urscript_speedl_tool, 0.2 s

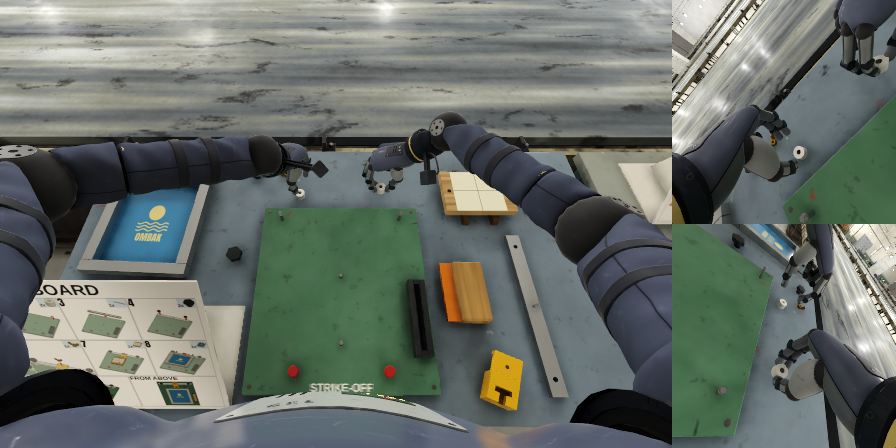R 110 657 486, 0 100 0, -96 0 26, 14, tips 15 31 124, 24 60 125, 6 61 125, -10 42 56, -22 42 50. L -90 639 490, 0 100 -1, -26 -1 -97, 39, tips 15 -20 124, 24 -74 125, 6 -74 125, -10 -40 66, -21 -39 60. Base. Head 2 60. Camera 704, 0 87 50, 100 0 0

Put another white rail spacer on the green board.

speedl(in_tool([0.025, -0.024, -0.030, 0.00, 0.00, 0.00]), a=5) # right
rq_move(255) # right
set_thumb([0.000, 0.000, 0.000]) # right
set_index([0.000, 0.000, 0.000]) # right
set_middle([0.000, 0.000, 0.000]) # right
set_ring([0.000, 0.000, 0.000]) # right
set_little([0.000, 0.000, 0.000]) # right
speedl(in_tool([0.000, 0.004, 0.048, 0.00, 0.00, 0.00]), a=5) # left
rq_move(150) # left
set_thumb([0.000, 0.000, 0.000]) # left
set_index([0.000, 0.000, 0.000]) # left
set_middle([0.000, 0.000, 0.000]) # left
set_ring([0.000, 0.000, 0.000]) # left
set_little([0.000, 0.000, 0.000]) # left
set_base([0.000, 0.000, 0.00])
set_head([0.00, 0.00])
